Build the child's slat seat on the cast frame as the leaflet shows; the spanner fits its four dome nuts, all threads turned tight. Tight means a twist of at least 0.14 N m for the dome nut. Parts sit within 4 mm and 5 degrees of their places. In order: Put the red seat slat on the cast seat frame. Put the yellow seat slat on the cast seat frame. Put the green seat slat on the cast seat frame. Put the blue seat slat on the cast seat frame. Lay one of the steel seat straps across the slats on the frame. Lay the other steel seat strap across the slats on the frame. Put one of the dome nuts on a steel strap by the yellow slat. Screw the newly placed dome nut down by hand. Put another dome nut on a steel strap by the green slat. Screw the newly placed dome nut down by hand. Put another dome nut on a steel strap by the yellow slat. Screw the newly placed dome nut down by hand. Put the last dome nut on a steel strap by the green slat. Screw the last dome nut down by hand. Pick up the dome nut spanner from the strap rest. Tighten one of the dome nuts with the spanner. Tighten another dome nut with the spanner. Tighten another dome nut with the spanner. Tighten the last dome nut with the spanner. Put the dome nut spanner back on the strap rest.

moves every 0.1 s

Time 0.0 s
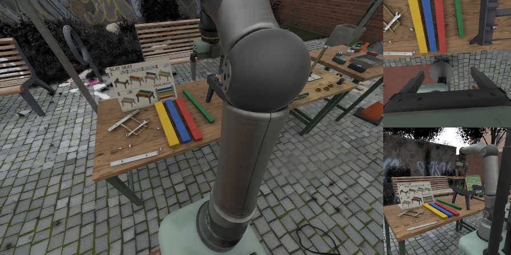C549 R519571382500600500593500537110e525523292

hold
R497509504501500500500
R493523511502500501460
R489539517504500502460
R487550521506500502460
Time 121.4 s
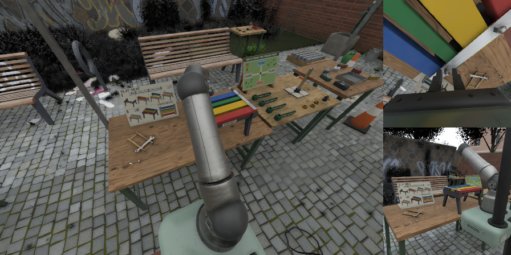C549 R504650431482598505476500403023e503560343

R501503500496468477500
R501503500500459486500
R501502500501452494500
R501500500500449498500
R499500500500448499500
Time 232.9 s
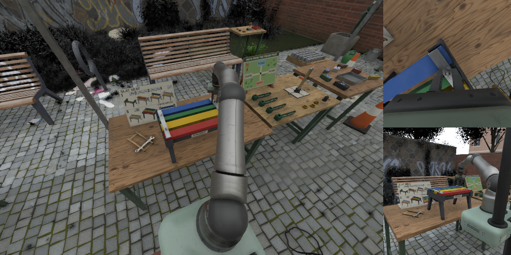C549 R543651445500600500599500488021e539577355

R500501500499441500500
R500500500500442500500
R500500500500442500500
R500499500500441500500
R500500500500441500500
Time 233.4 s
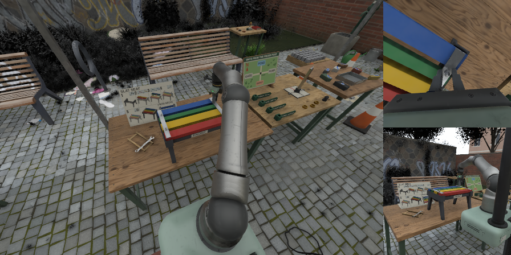C549 R543651445500600500544500590021e543578355

R500500500500441500500
R500501500500441500500e511504500
R500501500500441500500
R500500500500441500500
R499499500500441500500
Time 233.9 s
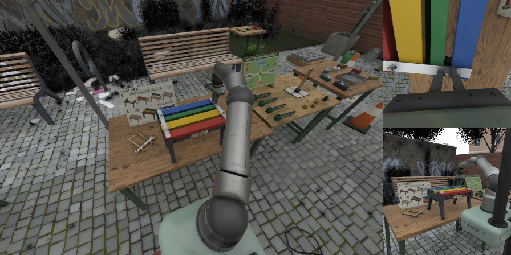C549 R543652445500600500438500578021e548580355

R500500500500442500500
R501501500500442500500
R500500500500445500500
R499500500500466500500
R500500500500488500500
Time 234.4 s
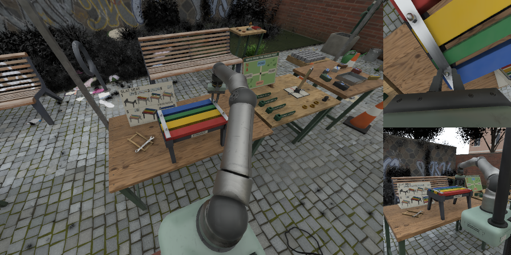C549 R543652445500600500400500504021e551582355

hold
hold
R500500500500501500479
hold
hold
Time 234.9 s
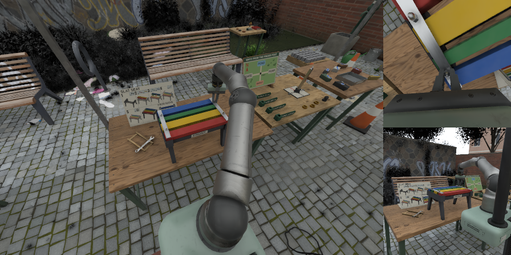C549 R543652445501600500400501504012e551582355

hold
R499499500500504500500
R499500500500524500500
R499500500500546500500
R499500500500556500500
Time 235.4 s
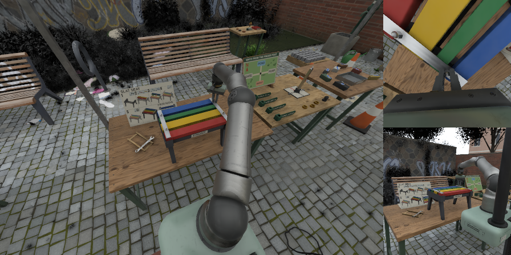C549 R543652445500600500408500539012e549581355

R499500500500558500500
R499500500500558500500e496499500
R500500500500558500500
R500500500500558500500
R499500500500558500500
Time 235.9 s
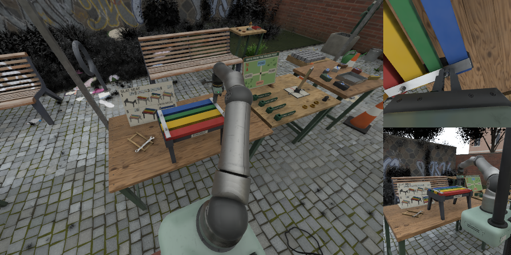C549 R543652445500600500505500600012e546579355

R499500500500558500500
R500500500500558500500
R500500500500558500500
R500500500500558500500
R499500500500558500500
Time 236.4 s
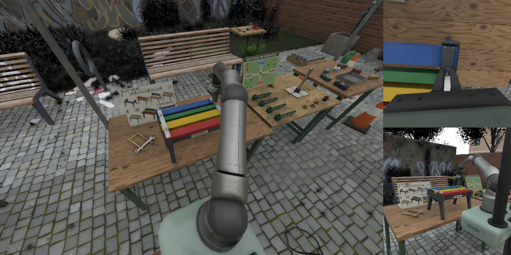C549 R543652445500600500587500550012e542578355

R499500500500557500500
R499500500500558500500
R499500500500558500500
R499500500500558500500
R499500500500558500500
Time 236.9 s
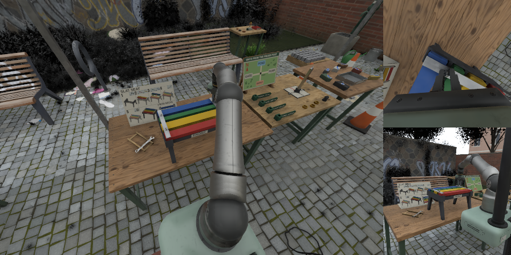C549 R543652445500600500577500436012e537577356

R499500500500558500500
R499500500500558500500e495500500
R499500500500557500500
R499500500500557500500
R499500500500558500500
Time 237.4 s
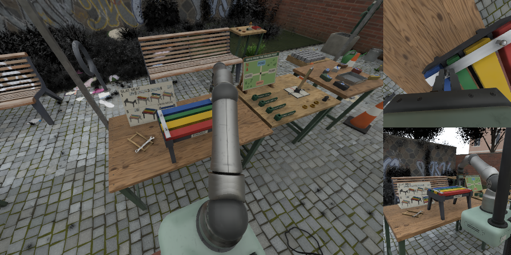C549 R543652445500600500478500402012e533577356

R499500500500558500500
R499500500501558500500
R499500500501558500500
R499500500500558500500
R499500500500554500500
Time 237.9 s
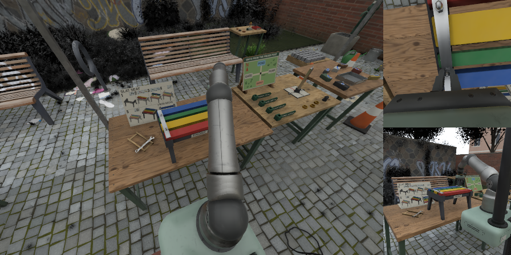C549 R543652444500600500403500475012e528578357

R499500500500533500500
R499499500500512500500
hold
hold
R499499500500499500510
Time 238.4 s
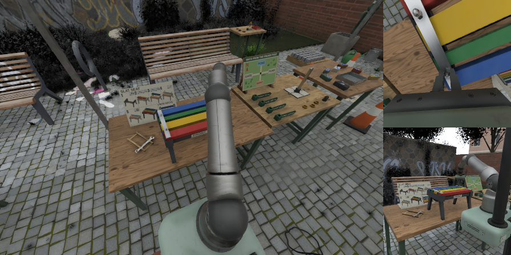C549 R543652444500600500400500496015e527578357

hold
R500500500
hold
R501499500
R500488500500498500500
R499476499500495500500
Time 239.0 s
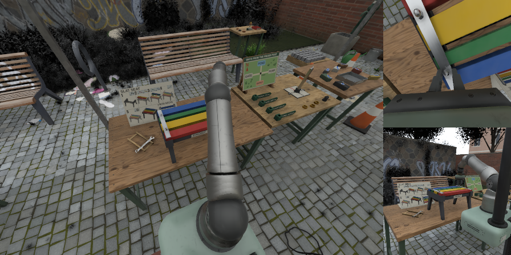C549 R543650445500600500400500494022e527577356

R492464496500486500500
R483457493500476500506
R471458490500469500500
R463465486500465500500
R457473484500463500500
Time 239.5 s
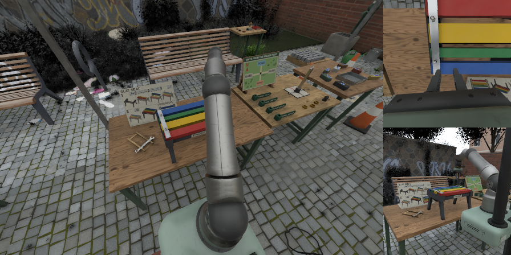C549 R531629440500600500414500449028e522565350

R455479483500462500500
R454485483499461500500
R454489483499460500500
R454493483500459500500
R454496482500459500500e491486487
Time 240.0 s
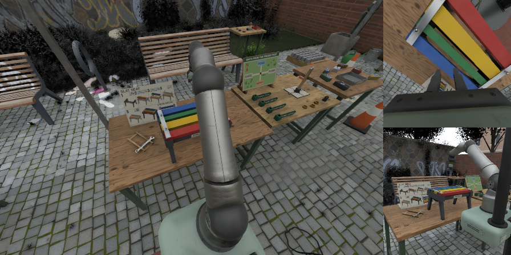C549 R506621431500600500472500404028e514554341

R455499483500459500500
R456501484500458500500
R455503483500457500500
R456505484500457500500
R458506485499458500500
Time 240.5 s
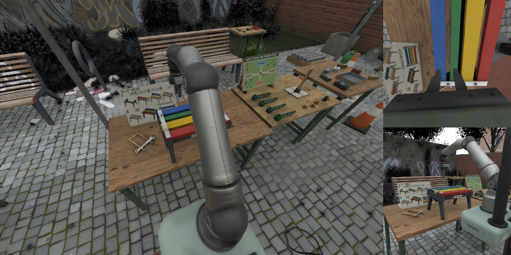C549 R481622422500600501551501414028e508550336

R459508484499458500500
R459511484500457501500
R459512485500456501500
R460515485500456500500
R460517485500457500500
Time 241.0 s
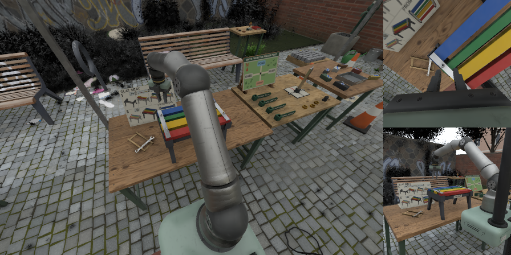C549 R460627414500600500596500471028e502552336

R461519486500457500500
R463521487500457500500
R464525486500457500500e489516509
R465527487500457500500e489518510
R467529488500457500500e487520510
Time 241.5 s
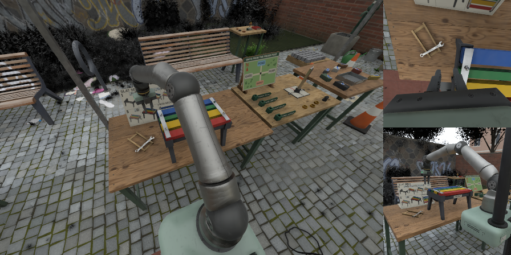C549 R438641406500600500581500558028e495560340

R467532488500458500500
R470535489500458500500
R473539490500458501500
R477542492500459501500
R480545493500460500500
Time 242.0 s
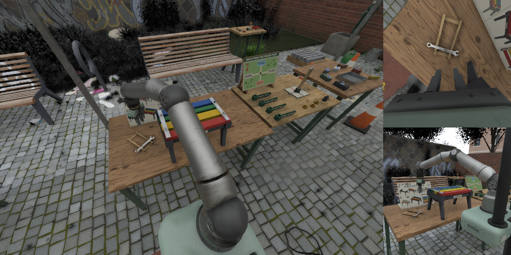C549 R422661400500600500514500599028e488573345

R484548494500460500500
R488550496501461501500
R494552498501462501500
R497553499500464500500
R501551501500468500500
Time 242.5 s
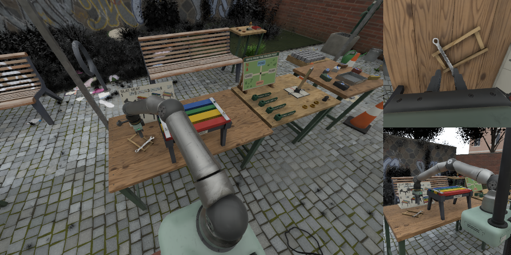C549 R416689398500600500444500583028e483592350

R504546502500472500500
R506536503500479500500
R505525502501486500500
R503513501501493501500
hold
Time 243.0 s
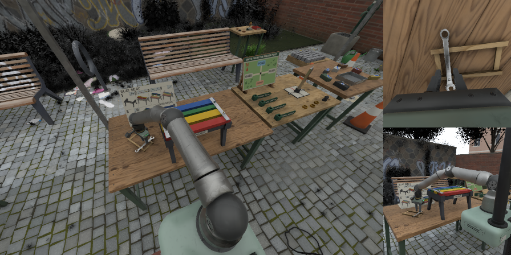C549 R419707399500600500419500559028e483604353

hold
hold
R500507501
R499514502500500499500
R499515502
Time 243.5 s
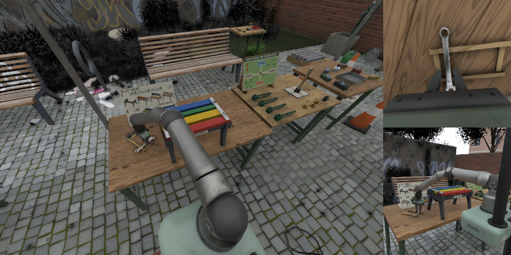C549 R418710399500600500419500559028e482607353

R499510502
R500505501
hold
hold
R500500500500500500472
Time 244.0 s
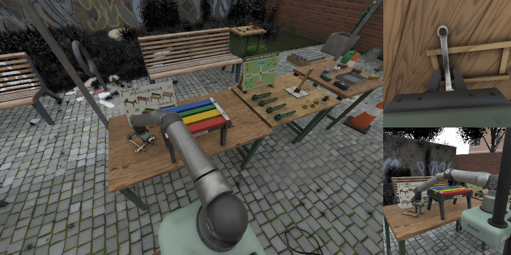C549 R418712400500600500419500559028e481609353

hold
hold
hold
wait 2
R500485500499499500500e506492502
R500469500499498500500
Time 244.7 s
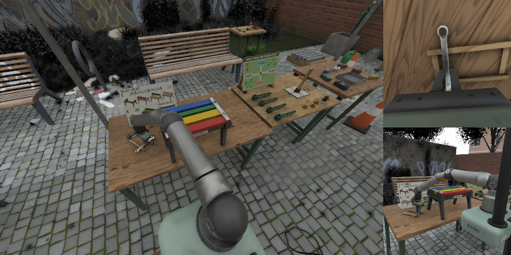C549 R418712399501600500419501559013e482608353

R502455500500496500500
R504447498500494500500
R507442497500493500500
R509442495500493500500
R512444493499492500500
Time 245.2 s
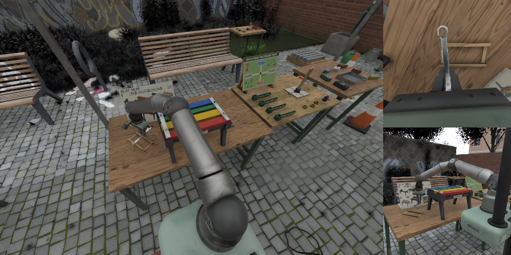C549 R421682398500600500413500549013e490586352

R517445492499491500500
R521447490499491500500e528461493
R525449488500492500500e532462491
R532455486500492500500
R538462485499492500500
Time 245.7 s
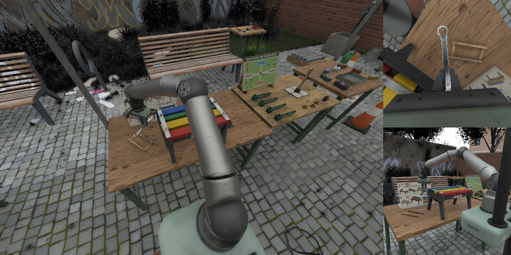C549 R434653392500600500406500534013e506564347

R542477487499494500500
R541493491500495500500
R528507499500496499500
R514513505499498499500
R504511505
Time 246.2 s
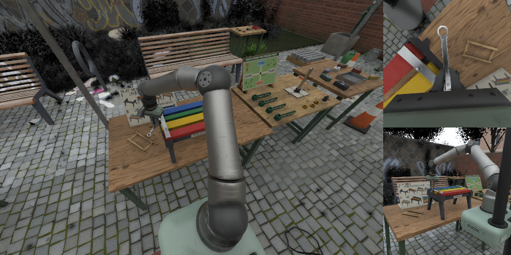C549 R451650389500600500403501526013e519555343

hold
hold
hold
R501501505
R501501510501500501500
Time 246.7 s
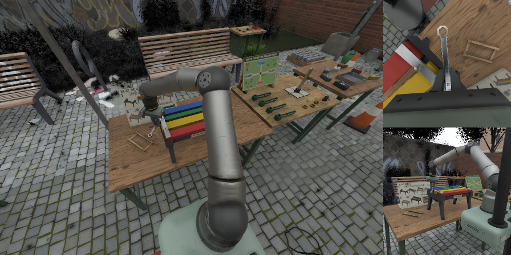C549 R451651390500600499403501526013e519556344

R500501511
R500500509
R500500507
R499500506500502500500
R492500506500514500500
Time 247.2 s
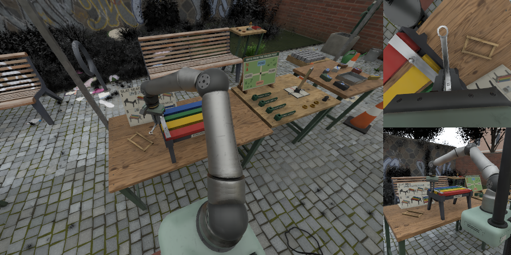C549 R451652395499600500404499527013e519559345

R486500506500527500500
R484500509500532500500
R485499511500532500500
R487500512501531500500
R489500513501530500500
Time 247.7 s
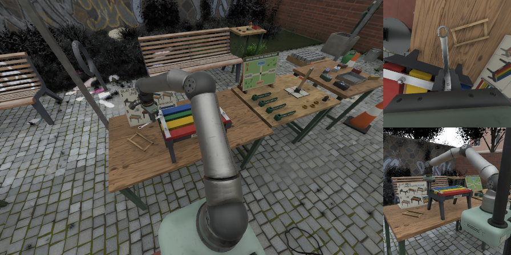C549 R443652399500600500433500575013e508561345

R491499514501529500500
R492499514501528500500
R494499515501527500500
R495500515500526500500
R497500514500525500500
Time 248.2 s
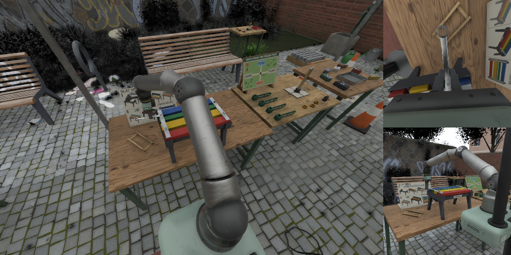C549 R439652406500600500476500597013e500566346

R498500514501523500500e494509504
R499501512501520500500
R500501511501517500500
R500500507501511500500
hold
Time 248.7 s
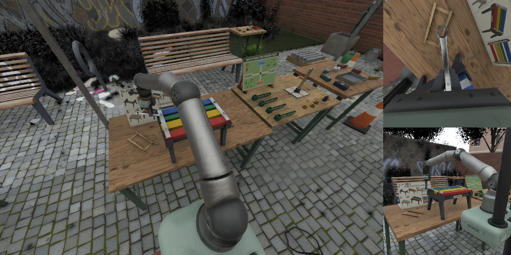C549 R439652412500600499514501599013e498570348

hold
R497499499501497500500
R495496497501492500500
R499487497500490500500
R512480500500490500500
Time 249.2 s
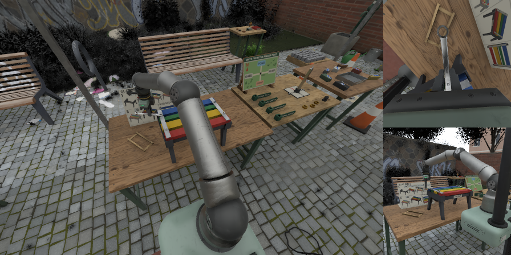C549 R438650411500600500508500600013e498569347

R532480504500487501500
R549486504500483501500
R556492505500480500500
R557496506500478499500
R555498506500477500500
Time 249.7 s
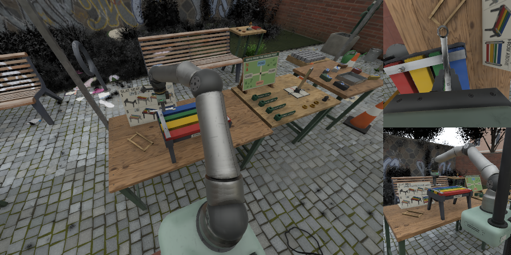C549 R460643413500600500478500597013e516558345

R556500506500477500500
R555501506500476500500
R554502506499476500500e538499498
R554503507500476500500e538502498
R555505507500476500500
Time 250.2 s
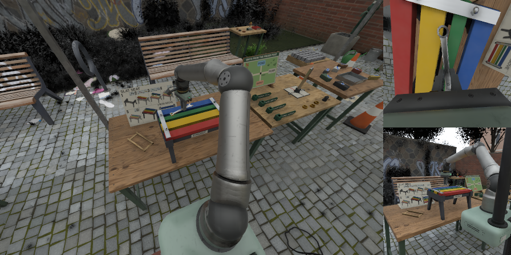C549 R493644417500600500434500575013e537556343

R555505506500476499500
R555505507500476499500
R555507508500477500500
R555508508500479500500
R552508508500482500500
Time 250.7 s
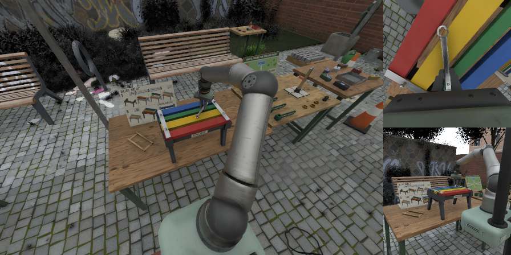C549 R524647421500600500408500539013e555559341

R547509508500485500500
R535510507500489500500
R522509506500493500500
R509505504
hold
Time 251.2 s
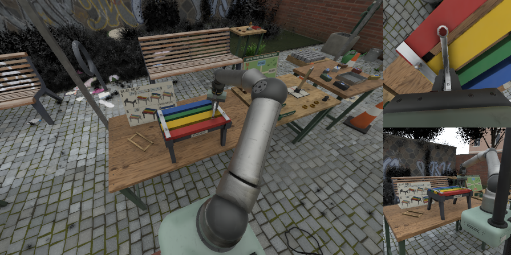C549 R540652424500600500402500522013e563564341

hold
hold
R500500504500499500500
R499500507
R499501508
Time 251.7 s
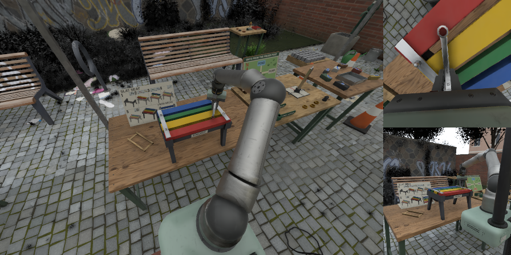C549 R540652425500600500402500521013e562565342

R499500509
R499500509
R498500511502501500500
R493499513503512500500
R487498514503523500500
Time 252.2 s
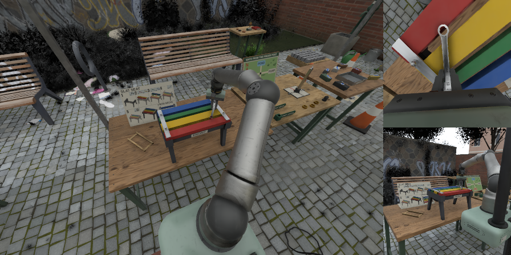C549 R539652428500600497405501530014e560568346

R485498515503527499500e487501506
R487499516503527499500
R489499516504526500500
R491499517504525499500
R493499517503524499500
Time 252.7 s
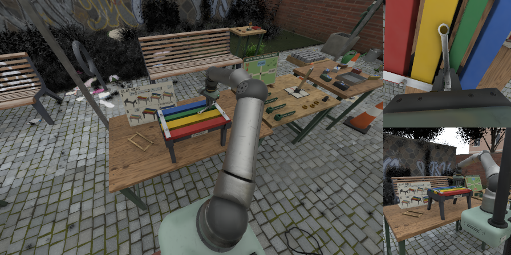C549 R531652432500600498432501574013e552569349

R495499516503522499500
R498499515503519499500
R500498513502516499500
R502498510502509499500
hold
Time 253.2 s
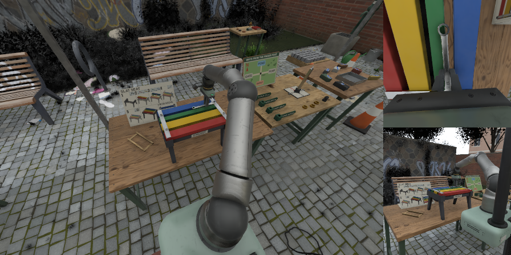C549 R528652437499600498460501591013e547572352

hold
R500494499502498499500
R495487495502496499500
R494471495501490499500
R497457497500484500500
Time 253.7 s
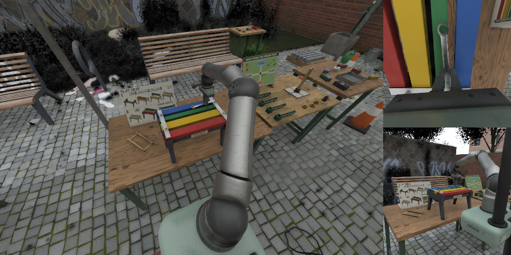C549 R526646435500600500453500589013e546567349

R502449497500479500500
R504451494500476500500
R508467487499475500500
R514488482499476500500
R515518482500479500500e523493487
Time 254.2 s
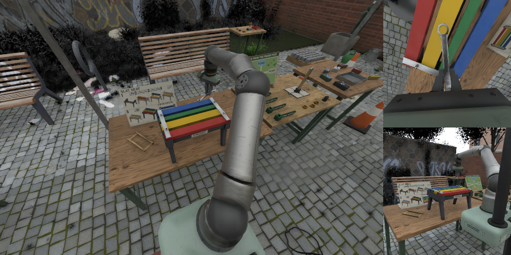C549 R529626430500600500420500560013e550558342

R512541485500482500500
R510550490499490500500
R508546493500497500500
R506535497
R504523500
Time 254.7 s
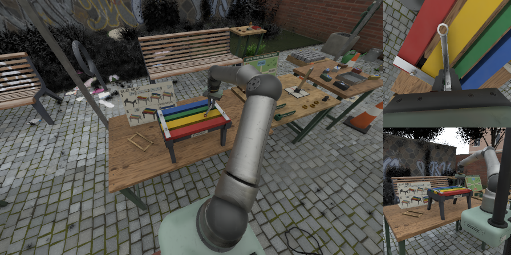C549 R535649425500600500411500545013e558562342

R502512501
hold
hold
hold
R500499507500503501500
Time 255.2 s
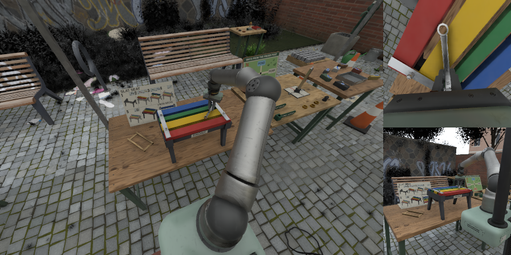C549 R535652425500600500411500546013e558563343

R500500513499505501500
R501501511
R501500507
R501499505501500500500
R501500505
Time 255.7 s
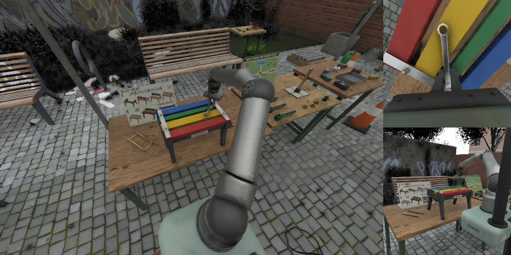C549 R536652430500600500413500550013e557567346

R501500505
R501500504
hold
hold
hold
R495499504500511500500
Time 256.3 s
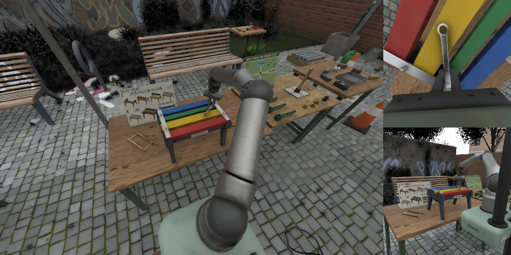C549 R536652431500600500413500550013e556568347

R490499507500523500500
R488500509500527500500
R489500510500527500500
R491500511500525500500
R492500511501523500500
